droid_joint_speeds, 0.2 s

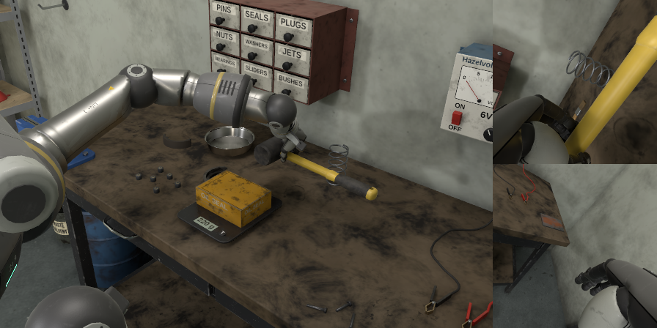R joints 111 76 -49 129 -96 96 -131, 535 -291 252, 0 0 -100, 100 0 0, 81, tips 13 -10 103, 18 89 104, 3 90 105, -11 90 102, -24 88 86. L joints -40 126 54 74 67 -77 61, 715 505 114, -24 22 -95, -71 -71 1, 11, tips 12 -28 104, 19 -51 104, 6 -54 105, -8 -35 47, -18 -35 43. Torso joints 164. Camera 552 -567 728, 5 86 -51, 100 -6 0

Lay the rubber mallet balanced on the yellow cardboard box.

[0.00, -0.01, 0.00, 0.00, 0.00, 0.00, 0.00, 0.00, 0.000, 0.000, 0.000, 0.000, 0.000, 0.000, 0.000, 0.000, 0.000, 0.000, 0.000, 0.000, 0.000, 0.000, 0.000, 0.33, -0.33, -0.16, 0.94, -0.17, -0.42, 0.29, 1.00, 0.000, 0.000, 0.000, 0.000, 0.000, 0.000, 0.000, 0.000, 0.000, 0.000, 0.000, 0.000, 0.000, 0.000, 0.000, 0.000]
